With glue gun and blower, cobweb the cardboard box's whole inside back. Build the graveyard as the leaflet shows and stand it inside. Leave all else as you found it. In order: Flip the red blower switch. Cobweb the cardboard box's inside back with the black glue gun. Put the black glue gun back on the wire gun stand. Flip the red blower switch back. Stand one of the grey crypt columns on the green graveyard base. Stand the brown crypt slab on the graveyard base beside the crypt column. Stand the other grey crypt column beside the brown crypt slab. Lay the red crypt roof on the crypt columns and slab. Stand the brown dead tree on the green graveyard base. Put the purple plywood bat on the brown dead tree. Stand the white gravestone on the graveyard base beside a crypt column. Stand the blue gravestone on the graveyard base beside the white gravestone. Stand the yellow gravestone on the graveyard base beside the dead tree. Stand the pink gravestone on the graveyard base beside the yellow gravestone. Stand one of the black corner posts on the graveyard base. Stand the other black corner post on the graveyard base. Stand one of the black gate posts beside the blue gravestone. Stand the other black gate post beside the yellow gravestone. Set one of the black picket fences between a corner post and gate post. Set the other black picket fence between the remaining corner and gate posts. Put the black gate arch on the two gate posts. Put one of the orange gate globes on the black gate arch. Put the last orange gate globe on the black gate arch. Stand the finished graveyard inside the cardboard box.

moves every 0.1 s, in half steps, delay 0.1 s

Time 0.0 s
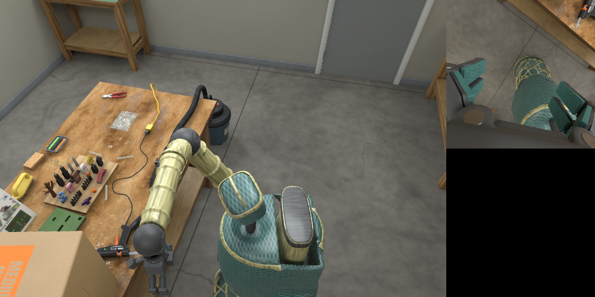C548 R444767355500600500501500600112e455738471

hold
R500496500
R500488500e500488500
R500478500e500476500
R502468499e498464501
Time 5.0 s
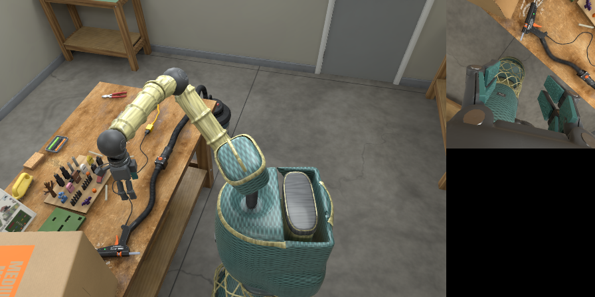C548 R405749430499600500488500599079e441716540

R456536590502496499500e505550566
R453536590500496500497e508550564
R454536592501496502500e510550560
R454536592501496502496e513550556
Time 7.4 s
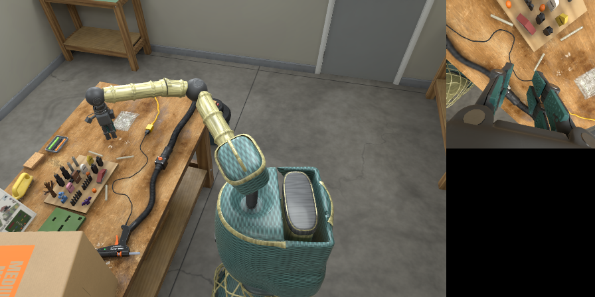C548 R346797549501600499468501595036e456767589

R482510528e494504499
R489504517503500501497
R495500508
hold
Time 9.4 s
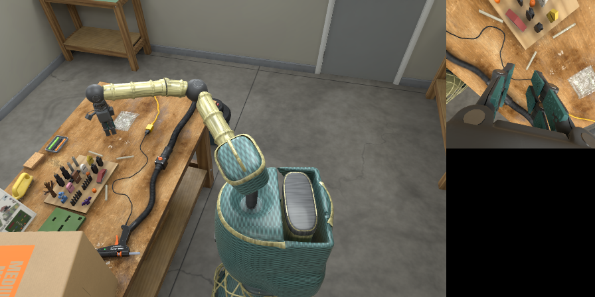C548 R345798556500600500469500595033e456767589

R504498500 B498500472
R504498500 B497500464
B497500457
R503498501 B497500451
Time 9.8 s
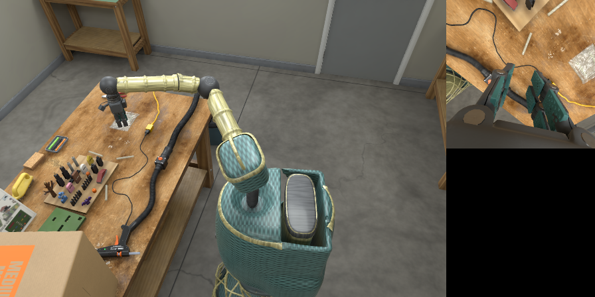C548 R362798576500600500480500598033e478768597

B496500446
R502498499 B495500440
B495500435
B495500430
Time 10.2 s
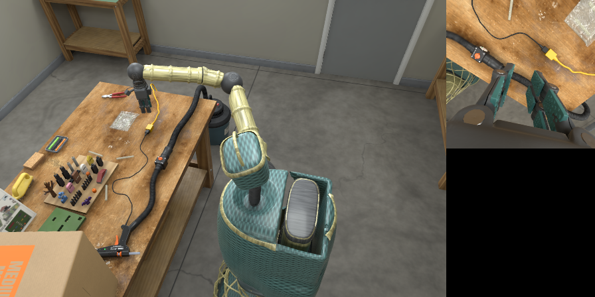C548 R389798599500600500495500600033e501768602

B494500426
R502500499 B494500423
B494500419
B494500417
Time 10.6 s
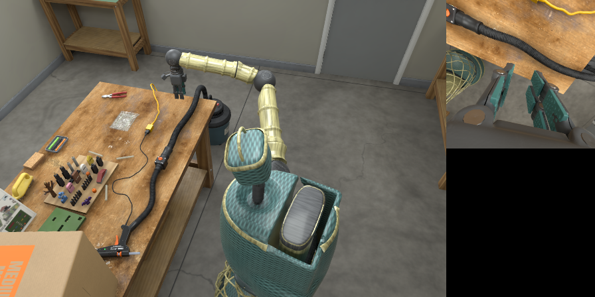C548 R441798629500600500520500598033e556768602

B494500416
B493501415
B493500415
B494500416
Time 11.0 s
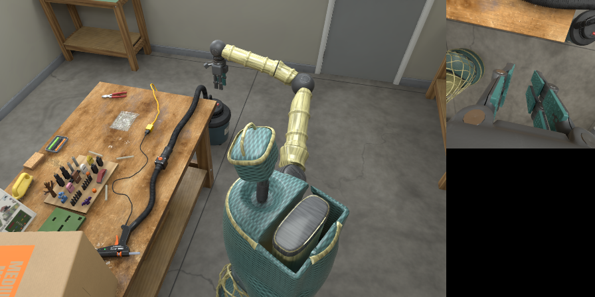C548 R491799643500600500541500591033e591768594

B494500417
B494500418
B494500421
B494500424
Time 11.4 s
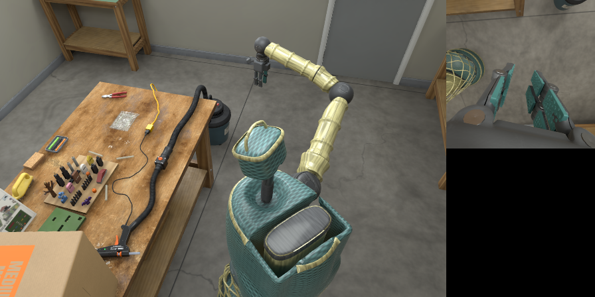C548 R556798645500600500565500576033e643768567

B494500428
B494500432
R496496498 B495500436
B496500441
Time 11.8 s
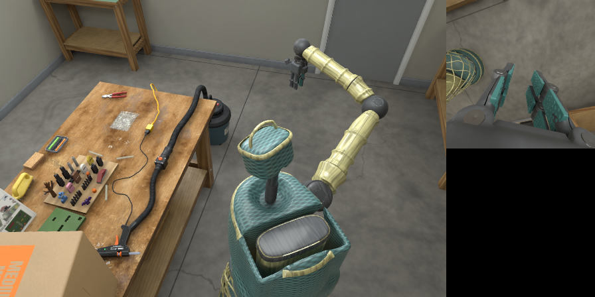C548 R603798634500600500579500561033e673768540

R496498500 B496500448
B496500455
B497500461
B497500467
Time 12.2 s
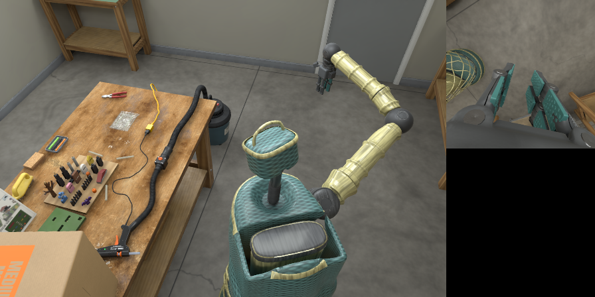C548 R633798622500600500587500550033e689768519

R496500500 B498500475
B499500482
R492500503 B499500489
B500500496
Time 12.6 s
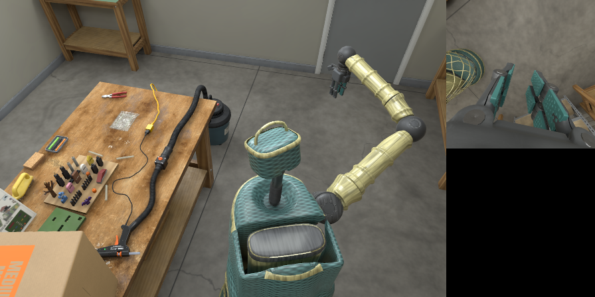C548 R645798616500600500589500545033e694768510

B506500495
B515500488
B525500480
R504502502 B534499472
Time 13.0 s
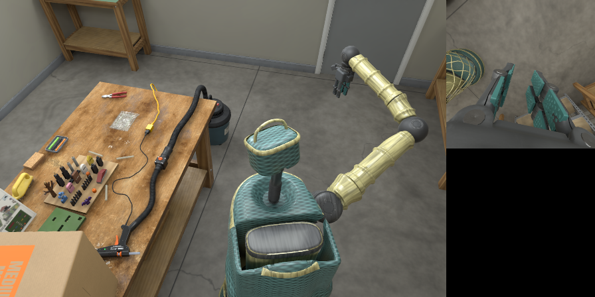C548 R650798617500600500591500542033e696767509

B543499465
R502500499 B550498460
B557498453
B562497448
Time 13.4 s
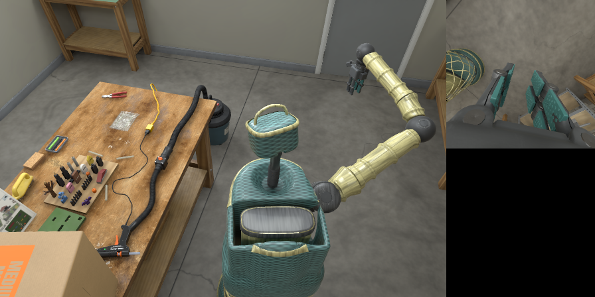C548 R672798622500600500595500531033e704767510

B566497444
R502500499 B568496442
B569496441
B568496442
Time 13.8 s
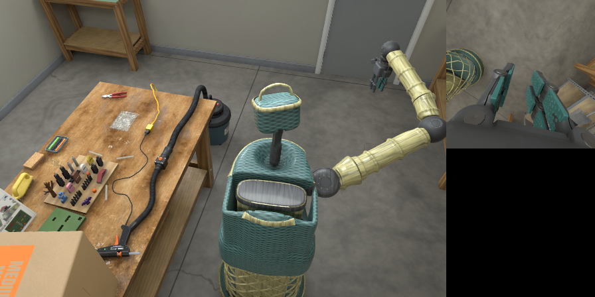C548 R705798625500600500599500514033e717767509

B566497445
B563497448
B558497450
B552498455
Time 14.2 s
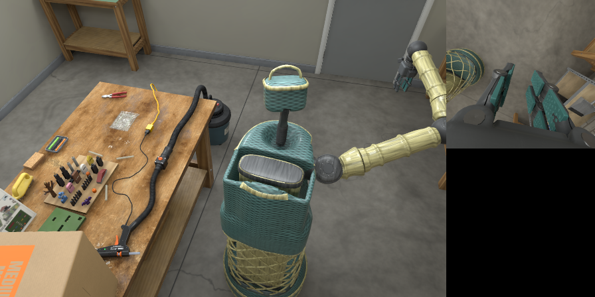C548 R737799623500600500600500498033e730768506

B545498462
B537499469
R494496499 B528499477
R493496500 B518499484
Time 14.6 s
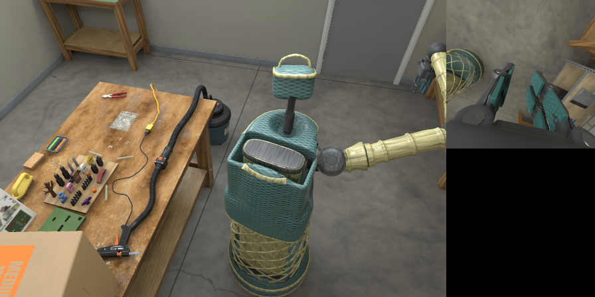C548 R757799619500600500599500487033e738768503

R494496502 B508499492
hold
hold
hold
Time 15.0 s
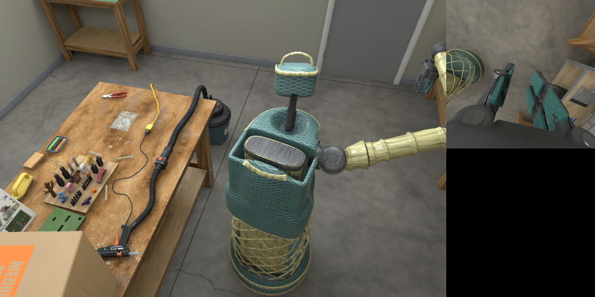C548 R760798619500600500599500486033e740767503

hold
hold
hold
hold
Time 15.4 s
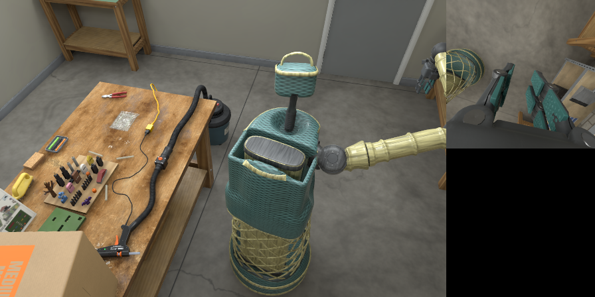C548 R761798618500600500599500485033e740767502

hold
hold
B500500501
B502500506
B505500513
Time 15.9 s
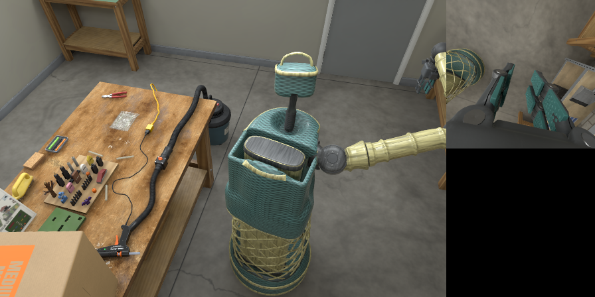C548 R760798618500600500599500485033e740767502

B508500521
R499500506 B511500530
R496500505 B514501538
B517501545
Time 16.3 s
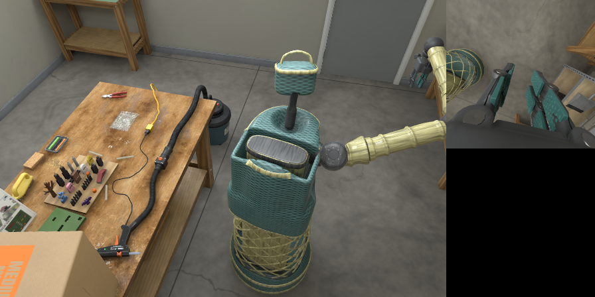C548 R753798639500600500600500493033e743767522

R496500505 B520501550
B522501557
B524502564
B526502569
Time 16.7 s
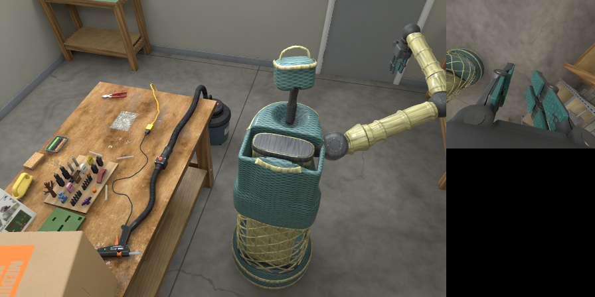C548 R734798676500600500600500509033e742767560

R493498504 B528502573
B530503578
B531503582
B532503582
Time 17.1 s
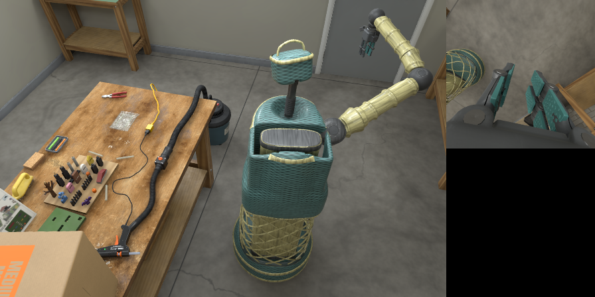C548 R704798718500600500596500528033e736767597

B533503583
B534503585
B534503585
R494500499 B534504586
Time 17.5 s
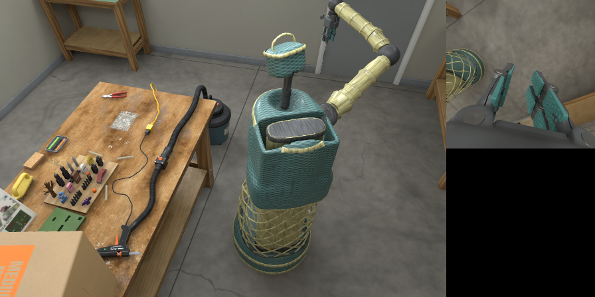C548 R653798760500600500586500551033e714767651

B533504584
B533503580
B532503576
B531503576
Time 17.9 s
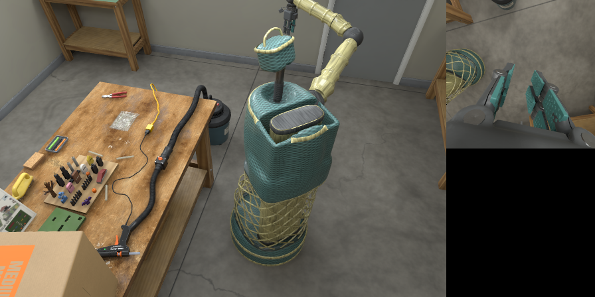C548 R585798792500600500568500573033e669766710

B529503572
B528503568
R506498498 B526503563
B523502557
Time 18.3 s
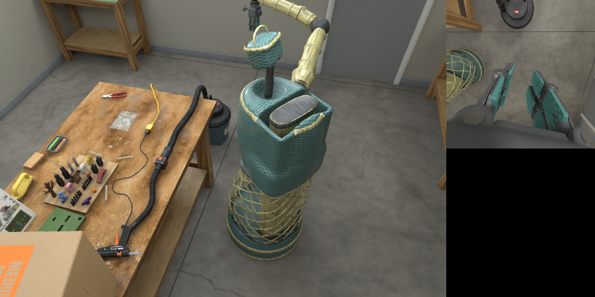C548 R529798802500600500551500586033e629767740

B521502551
B519502546
B516502540
R501498497 B513502533
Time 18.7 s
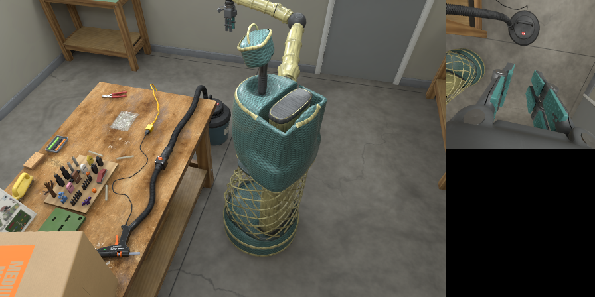C548 R492798803501600500538500592033e600767755

B510502527
R504498500 B507502520
B505501513
R503498498
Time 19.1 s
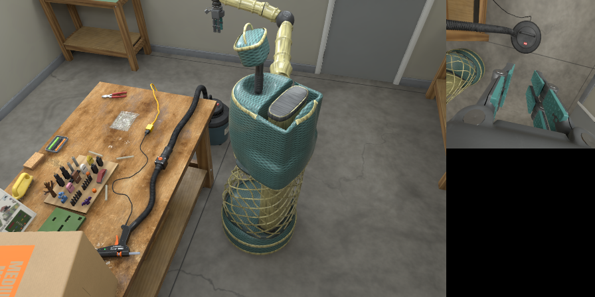C548 R478798802500600500533500594033e589767760

R503498498
hold
hold
hold
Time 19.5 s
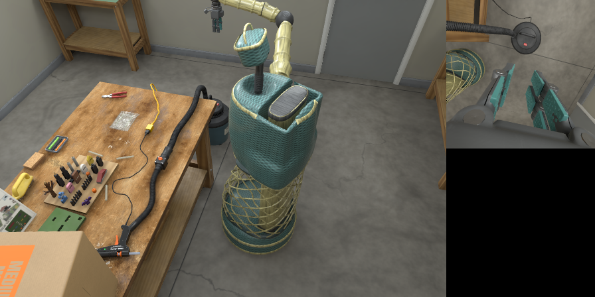C548 R477798802500600500533500595033e587767761

hold
hold
hold
hold
R499504498 B500500500
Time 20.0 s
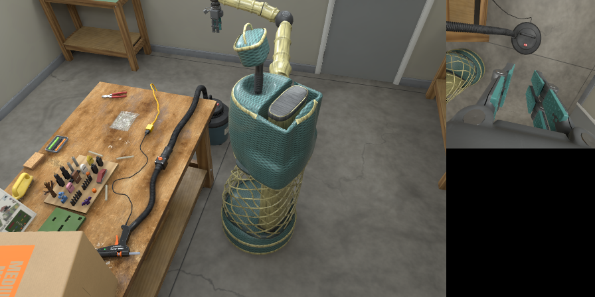C548 R477798802500600500532500595033e587767761

R498512501
R497524502
R495536503
R495548503
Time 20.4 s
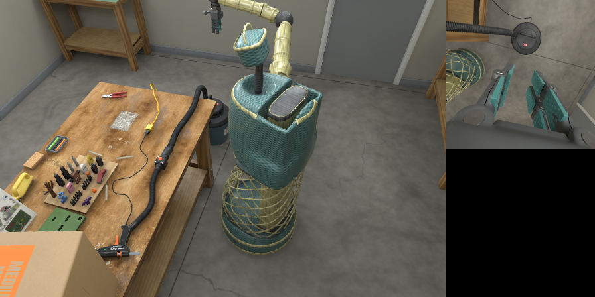C548 R476801802500600500532500595033e587768761

R494560506
R494574509e501530509
R492586510500498500500e499536510
R492596513
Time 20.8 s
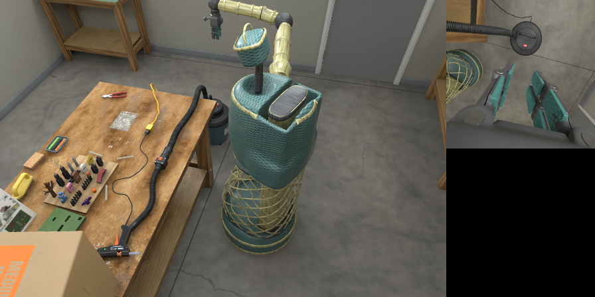C548 R475817804500600500532500595033e587774763

R492602513
R490602511
R490604511e489534509
R489604512501498502500e489538509
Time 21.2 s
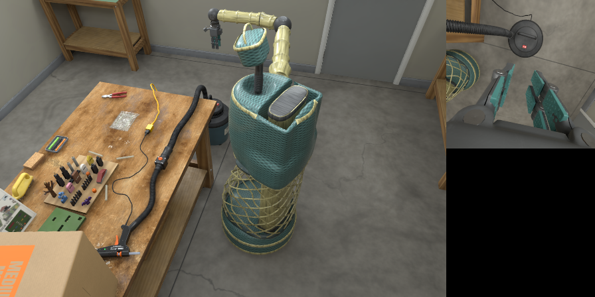C548 R473836806501600499531500595033e585778764

R490606514e487536509
R490602514e484534508
R492602513e479534509
R490606511e477534508
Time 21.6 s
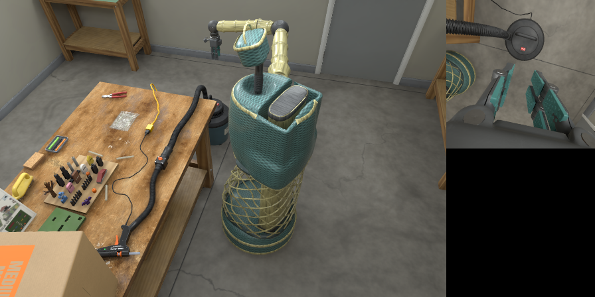C548 R471862810500600499531501595033e581788766

R489606512e476532506
R490604514503498501500e471534507
R492602513e467536507
R492604513e464540507
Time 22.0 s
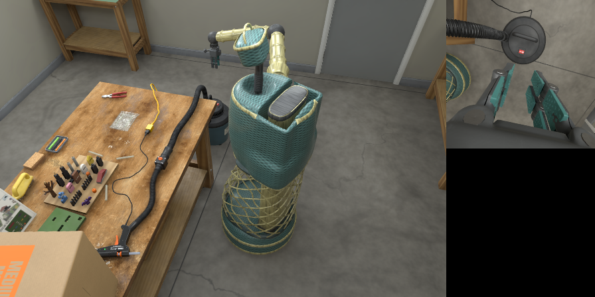C548 R468885813500600500530500595033e574795768

R492604513e467542505
R490604511e464546504
R490604511
R492604510500498500500
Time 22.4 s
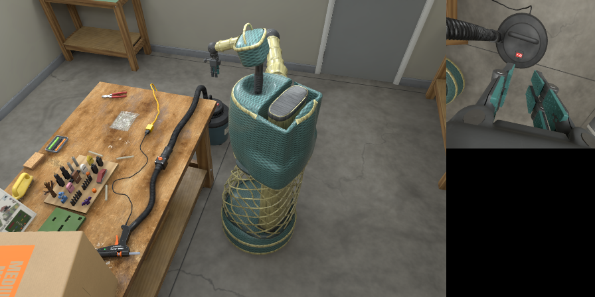C548 R466908816500600500530500595033e565805769

R494604506e461552499
R496604505e465554497
R498602504e468556495
R497596502
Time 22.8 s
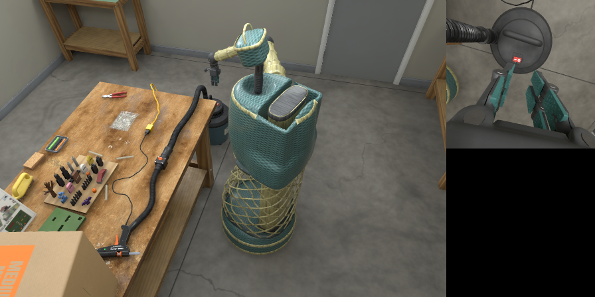C548 R465932818501600499529501596033e557817768

R497590499
R497576499
R500564500
R500552500e483534492
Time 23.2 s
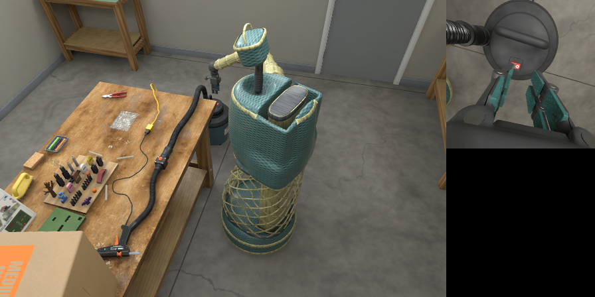C548 R465949818501600499529501596033e551824766

R502540499e493530493
R499526498
R499516498
hold
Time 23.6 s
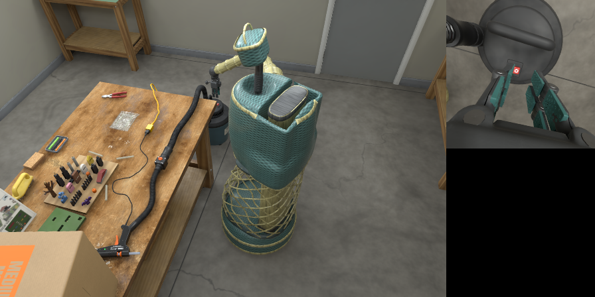C548 R465958818500600499529501596033e547831765

hold
hold
R500500500
hold
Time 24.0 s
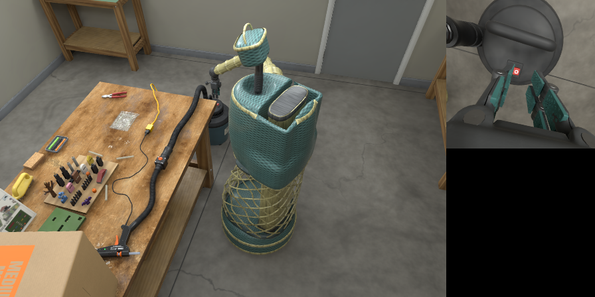C548 R465959818500600500529500596033e547831765

R499506498
R499516498
R499532498
R496544498
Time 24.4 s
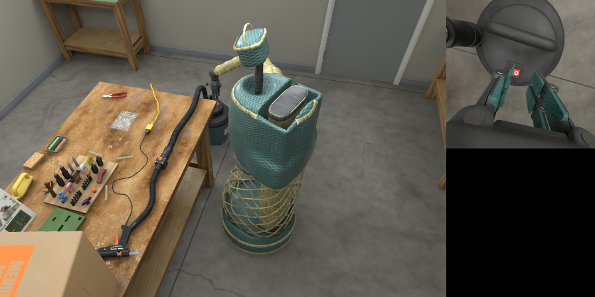C548 R465963818500600499529500596033e545834764

R496546498503498501500
R498540497
R500532500
R499528498e492528491
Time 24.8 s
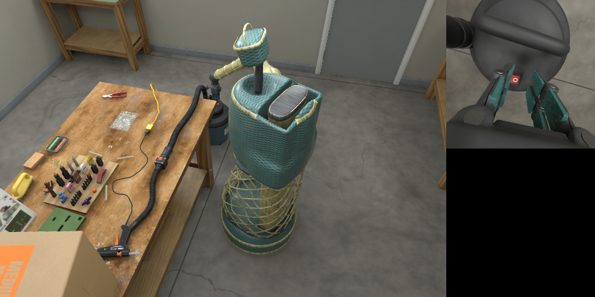C548 R464971817500600500528500596033e542839762

R500522500
R502516499
R500512500
R499510498
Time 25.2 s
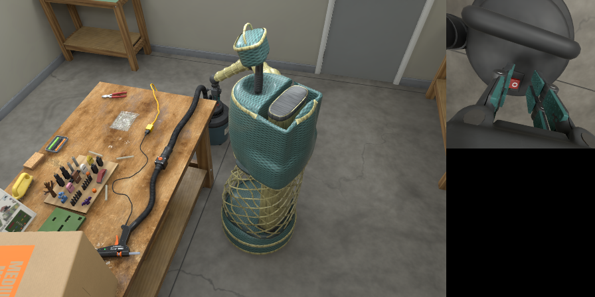C548 R465976817500600500528499596033e540843761

R499508498
R499510498
hold
hold
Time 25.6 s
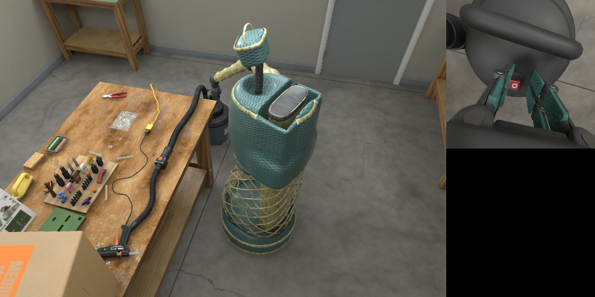C548 R465977817500600500528500596033e539844760

hold
hold
R500496500
R500486500
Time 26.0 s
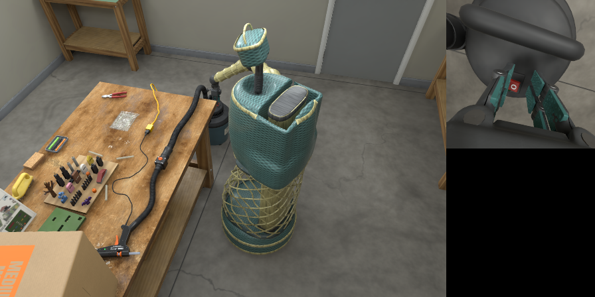C548 R464977817500600500528500596033e539845760

R498464501
R497444499
R501426497e532450520
R502418496e541446519
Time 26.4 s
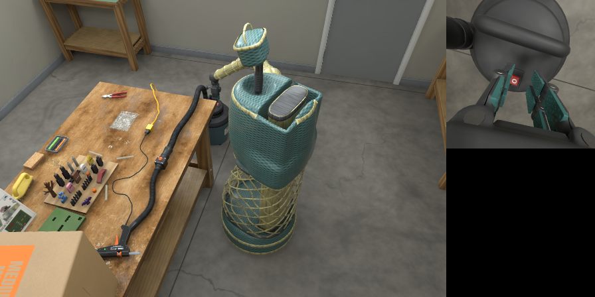C548 R464966817500600501528499596033e544836763

R500408493e541442519
R498404489
R500400488
R500398486
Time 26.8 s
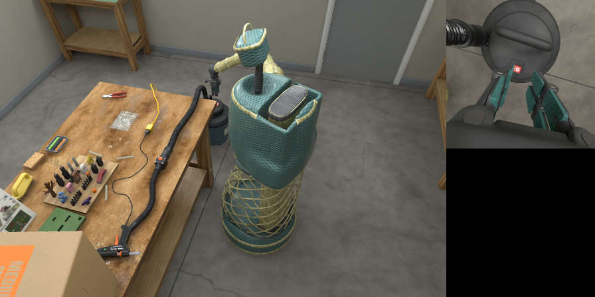C548 R464946815500600501528499596033e553822767

R499398484e539444508
R499398484497500499500e539450505
R500398486e540452503
R500396486e537450502
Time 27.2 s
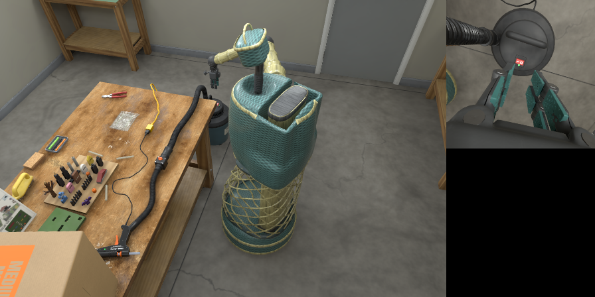C548 R465924812500600501528499596033e562810768

R500398486e533454500
R497400485e532458498
R499410487
R500424488
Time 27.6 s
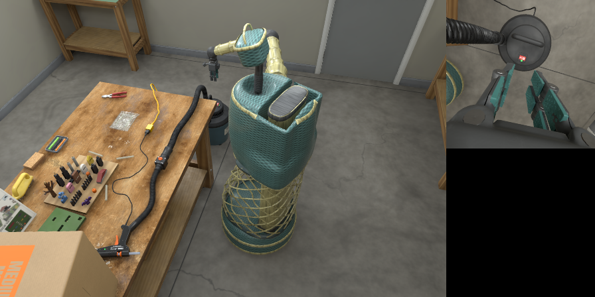C548 R465906810500600501528499596033e568803768

R499448491
R500466496
R499484498
hold
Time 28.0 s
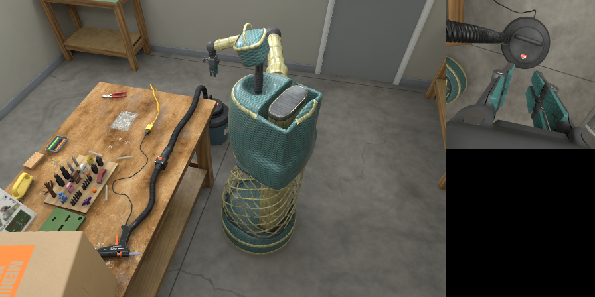C548 R465896808500600500528500596033e571797768

hold
hold
R501492497
R500482496
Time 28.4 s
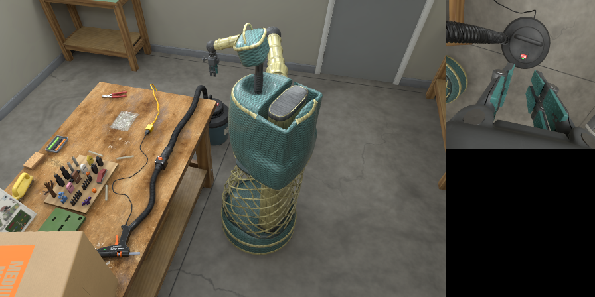C548 R465895808500600500528500596033e571796768

R498466494
R499452491e515488497
R501434490e519484497
R501418490e523474495
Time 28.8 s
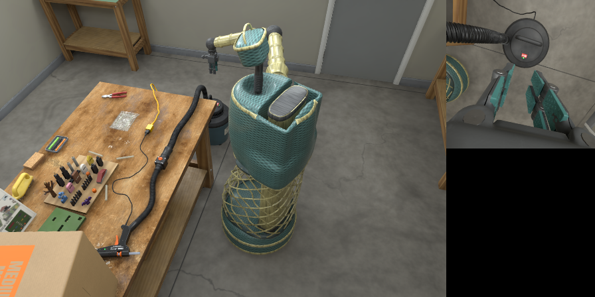C548 R465887807500600500528500596033e573794768

R499406487e518470495
R499398484
R499396484
R496396483500500500503
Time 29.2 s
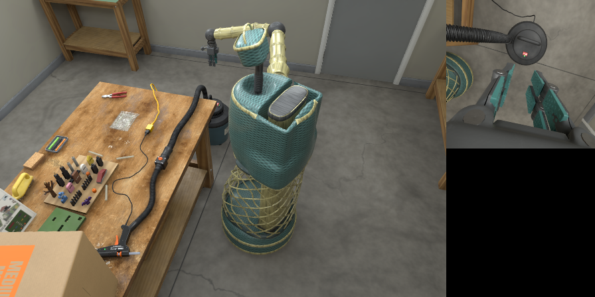C548 R465864804500600501528500596033e578786766

R493400478e506468494
R486406471499500498506e497472495
R478414462e490470495
R470418453500500500506e482466495
